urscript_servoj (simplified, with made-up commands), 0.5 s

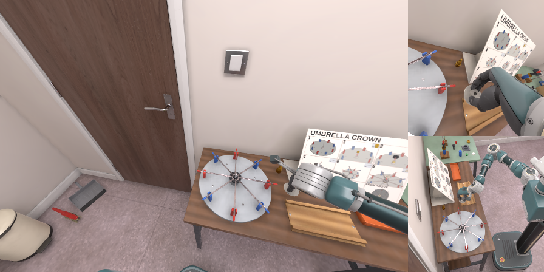R joints 85 59 -102 123 40 -83 100, 505 -211 122, 2 -1 -100, 88 -47 2, 16, tips 15 31 124, 24 59 125, 6 64 125, -10 43 56, -22 41 51. Torso joints 659. Base. Camera 132 24 637, 70 26 -67, 34 -94 0
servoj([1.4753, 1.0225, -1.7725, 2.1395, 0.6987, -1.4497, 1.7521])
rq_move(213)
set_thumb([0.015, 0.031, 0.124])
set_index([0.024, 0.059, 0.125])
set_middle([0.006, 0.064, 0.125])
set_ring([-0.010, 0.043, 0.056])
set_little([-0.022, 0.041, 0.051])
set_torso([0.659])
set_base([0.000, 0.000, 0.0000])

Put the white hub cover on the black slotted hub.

servoj([1.4553, 0.6119, -1.7422, 2.0489, 0.7247, -1.5567, 1.8225])
rq_move(253)
set_thumb([0.016, 0.047, 0.119])
set_index([0.022, 0.052, 0.123])
set_middle([0.006, 0.055, 0.122])
set_ring([-0.011, 0.043, 0.056])
set_little([-0.021, 0.041, 0.052])
set_torso([0.660])
